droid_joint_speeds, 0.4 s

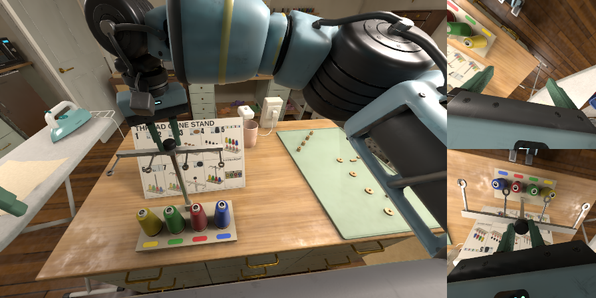R joints 130 -4 -89 73 -68 97 -124, 424 92 344, 0 -2 -100, -39 92 -2, 28. L joints 133 89 -86 132 -68 111 -107, 280 396 311, 0 0 -100, -43 90 0, 110. Torso joints 477. Base. Camera 147 -8 565, 74 -7 -67, -10 -100 0

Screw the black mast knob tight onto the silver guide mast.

[0.11, -0.01, -0.17, -0.01, 0.16, -0.11, 1.67, 1.00, 0.00, 0.00, 0.00, 0.00, 0.00, 0.00, 0.00, 0.00, 0.001, 0.000, 0.000, 0.000]
